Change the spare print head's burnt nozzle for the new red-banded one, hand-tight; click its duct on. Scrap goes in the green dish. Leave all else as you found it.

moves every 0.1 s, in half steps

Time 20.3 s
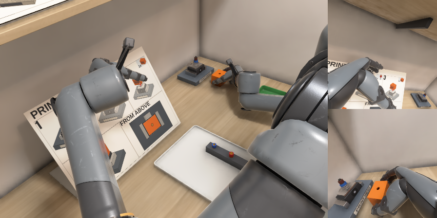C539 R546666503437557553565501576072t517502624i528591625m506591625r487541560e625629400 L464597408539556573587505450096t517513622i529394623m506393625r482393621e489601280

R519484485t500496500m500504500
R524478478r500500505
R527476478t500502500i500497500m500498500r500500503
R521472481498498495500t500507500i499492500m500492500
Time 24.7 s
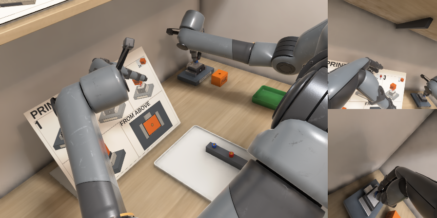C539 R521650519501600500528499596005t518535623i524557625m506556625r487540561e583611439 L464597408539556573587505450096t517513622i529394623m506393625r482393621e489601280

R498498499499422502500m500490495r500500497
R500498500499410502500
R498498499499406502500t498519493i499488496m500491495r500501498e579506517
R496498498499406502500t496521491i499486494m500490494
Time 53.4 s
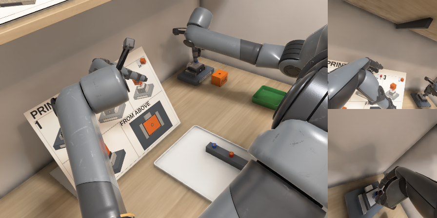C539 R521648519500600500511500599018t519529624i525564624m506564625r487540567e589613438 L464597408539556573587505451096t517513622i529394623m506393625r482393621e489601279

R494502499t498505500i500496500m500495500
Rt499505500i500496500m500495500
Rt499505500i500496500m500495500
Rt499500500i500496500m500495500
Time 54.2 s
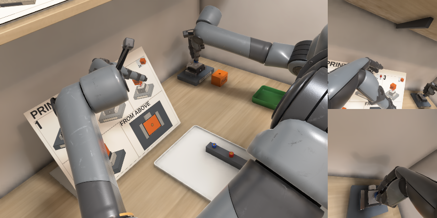C539 R521649519501600500465500594007t517533624i524557625m506557625r487540567e596615439 L464597408539556573587505450096t517513622i529394623m506393625r482393621e489601280

R501498498499404502500t502523492i499491496m500489496r500500497 L501498498
R500498500501444503500t503528489i499487494m500488494
R499498502501480503500t501526489i499486494r500500497
Rr500500497
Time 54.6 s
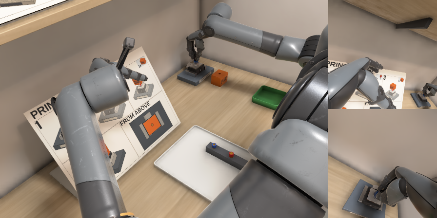C539 R521649519500600500435500576003t519536624i524556625m506554624r487541563e605613443 L464597408539556573587505450096t517513622i529394623m506393625r482393621e489601280

hold
R499496502500496500500r500500497
R500494500500482500500 L500500500
R500492500500470500500
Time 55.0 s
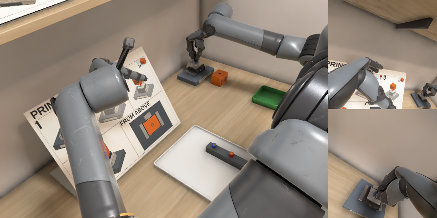C539 R521649519500600500428500570003t520536623i524557625m506554624r487541560e606612444 L464597408539556573587505450096t517513622i529394623m506393625r482393621e489601280

R498488499499464502500t499524489r500501497
R498486499499462502500
R500488500500462500500t498523490
R500490500500468500500t499522491r500501499
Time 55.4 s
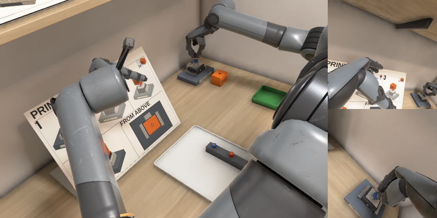C539 R521646519500600501412500547003t516537623i524557625m506556625r487542557e607609448 L464597408539556573587505450096t517513622i529394623m506393625r482393621e489601280

R500490500500482500500t500519493i499488495m500489495
R500490500t501516494i499490496m500490495r500501499
R500488500
R501488498t502517494
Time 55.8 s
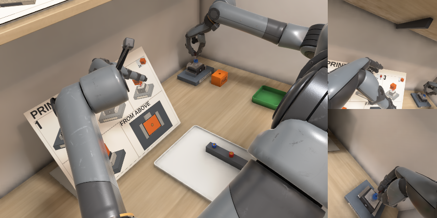C539 R521644519500600501410500543004t515536623i524556624m506557625r486543556e608607449 L464597408539556573587505450096t517513622i529394623m506393625r482393621e489601279

R503494499
R502498501
hold
hold
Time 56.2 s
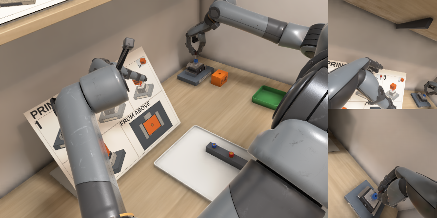C539 R521643519500600500410500543004t515536623i524556624m506556625r486543556e608607450 L464597408539556573587505450096t517513622i529394623m506393625r482393621e489601279

R509492487506498501500
R521488470515494501500
R543504450524492501500t503517494
R560522434530490502500t504520493i499490496m500489495 L503498499
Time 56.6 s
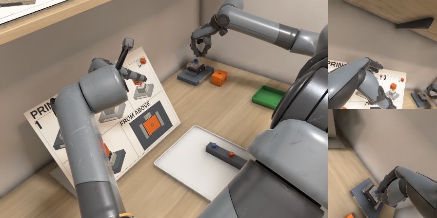C539 R527643511499599514408494539004t516536623i524556624m506556625r486543556e617611445 L464597408539556573587505450096t517513622i529394623m506393625r482393621e489601279

R570532427533490501500t504522491i499488495m500487494
R572532427531490500500t504525490
R574528427530488497500i499487494m500487493
R577524431531488495500
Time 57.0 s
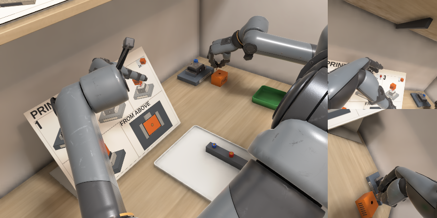C539 R542649497497593537405486528003t516536623i524556624m506556625r486543556e639616428 L464597408539556573587505450096t517513622i529394623m506393625r482393621e489601280

R580520433530490493500
R582516434529490492500
R584512434529490490500
R587508438529490487500
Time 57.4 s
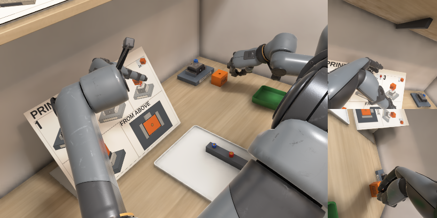C539 R560652483499583556403487518003t516536623i524556624m506556625r486543556e657614408 L464597408539556573587505450096t517513622i529394623m506393625r482393621e489601280

R588504441527488487500
R587504443525488486500
R587504447525488486500
R582506452523488485500
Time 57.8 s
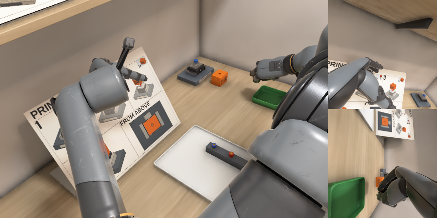C539 R578651472501571571400494507003t516536623i524556624m506556625r486543556e670603387 L464597408539556573587505450096t517513622i529394623m506393625r482393621e489601280

R561512463518492487500
R538520478510494489500
R517516493t504522492i499489496m500488495
Rt503517494i499491497m500491496
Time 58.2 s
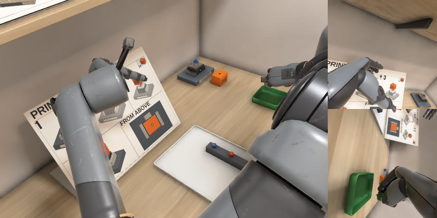C539 R585654468502566575400500503003t517536623i524556624m506556625r486543556e672597377 L464597408539556573587505450096t517513622i529394623m506393625r482393621e489601280

hold
Rm500490495
R501502498
R501512498
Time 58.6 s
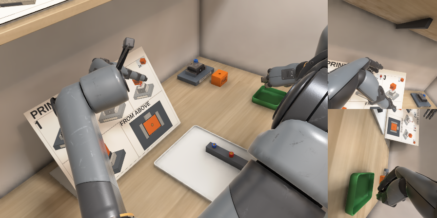C539 R585655468502566575400500503004t517536623i524556625m506556625r486543556e672597377 L464597408539556573587505450096t517513622i529394623m506393625r482393621e489601280

R500526500
R499532502502500501500 L500500500
R500532500
R501532498 L500500500
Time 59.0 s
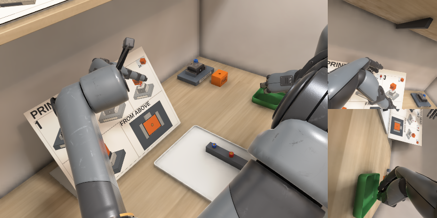C539 R585661468502565576400499503004t517536623i524556625m506556625r486543556e669600374 L464597408539556573587505450096t517513622i529394623m506393625r482393621e489601280

R501528498t501513496i499492497m500493496
R498516499t500504499i500497499m500497499 L500500500
Rt500499500i500501500m500501500
Ri500502500m500501500
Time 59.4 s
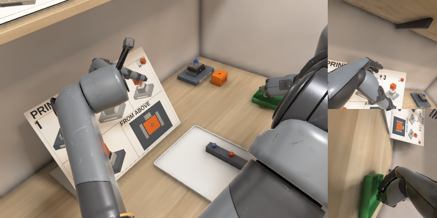C539 R585664468502565576400499503007t517534624i524557625m506557625r486543556e667602373 L464597408539556573587505450096t517513622i529394623m506393625r482393621e489601280

Rt500499500i500502500m500502500
R501496498t500498500i500502500m500502500
R502494496t500495500i501505500m500507500r500499502
R501490494t500489500i501512500m500514499r500499505
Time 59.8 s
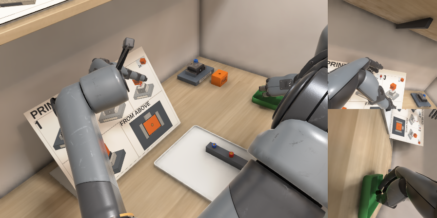C539 R585663467502565576400500503015t517531624i525562625m506562625r487542557e667602373 L464597408539556573587505450096t517513622i529394623m506393625r482393621e489601280

R498486490t500485500i501515500m500516499r500497506
R500484487t500489500i501512500r500498506
R500484487r500499505
R500488491r500500504
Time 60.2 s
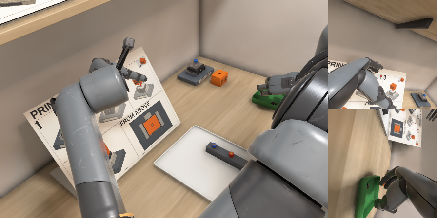C539 R585660465502565576400499503041t517518624i526576625m506576624r487540564e668600371 L464597408539556573587505450096t517513622i529394623m506393625r482393621e489601280

hold
hold
hold
R486490488500496491500r500500501
R470480474500492482500
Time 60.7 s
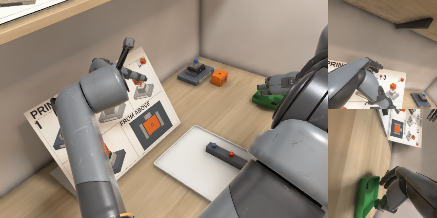C539 R584659463503565576400502502042t517518624i526576625m506576624r487540566e669599372 L464597408539556573587505450096t517513622i529394623m506393625r482393621e489601280

R451484455495488475500
R434496440490484471500e499522564
R426504432486482471500
R426506428482482473500t500503500i500497500m500498500
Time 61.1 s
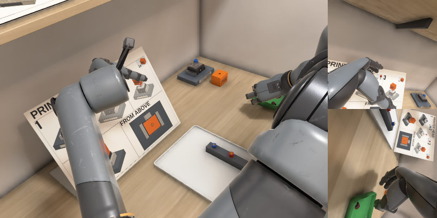C539 R572658452508568572403522490042t517518624i526576625m506576624r487540567e669603384 L464597408539556573587505450096t517513622i529394623m506393625r482393621e489601280

R427504426476482477500t500506500i500495500m500496500
R428502424471482481500i500495500
R431500423465480485500t500505500i500495500m500496501
R432498421462480488500m500496501e431552540
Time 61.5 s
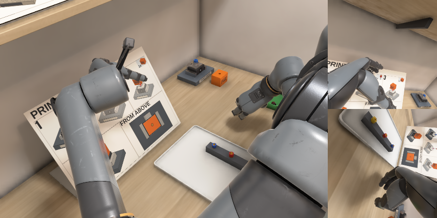C539 R557659435510580559410533472032t517523624i526570625m506572624r487540567e658614398 L464597408539556573587505450096t517513622i529394623m506393625r482393621e489601280

R435494421460480491500t500506498i500497499m500497499r500500499e429546527
R437490420458480495500t500501500i500499500m500498500r500501500e432540520
R444484419456478498500m500499500e437534515
R450478417453476501500e442528509
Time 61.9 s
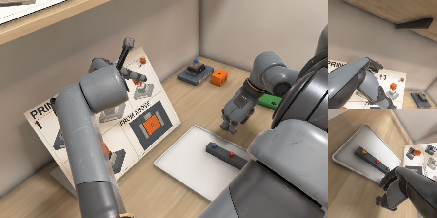C539 R544658417508593535418526449026t517526623i525568625m506569625r487541567e644623403 L464597408539556573587505450096t517513622i529394623m506393625r482393621e489601280

R458472419451476505500e450522502
R464470424454478506500e460516496
R477482442463482506500r500499500e475510492
R490496462475488505500
